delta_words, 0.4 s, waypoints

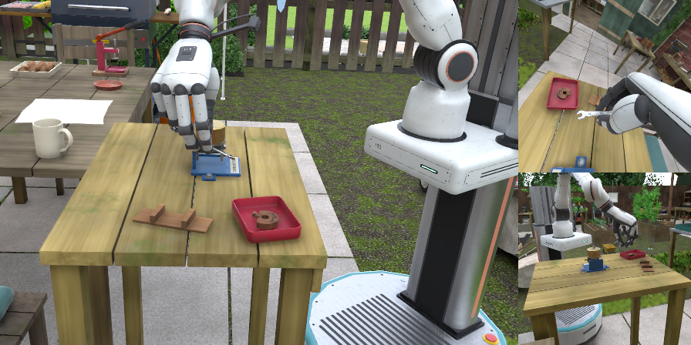R -86 354 939, 13 99 -6, -21 -3 -98, 2, tips 21 56 176, 34 82 178, 9 77 177, -14 61 79, -31 59 72. Base. Camera 477, 2 40 91, 100 -6 0

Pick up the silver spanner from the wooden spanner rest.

R left 40 down 69 near 95 tipnear 1 ccw 3 tipright 1 close 2t503506498i499495498m500498499r499500500l501499501 B500500500
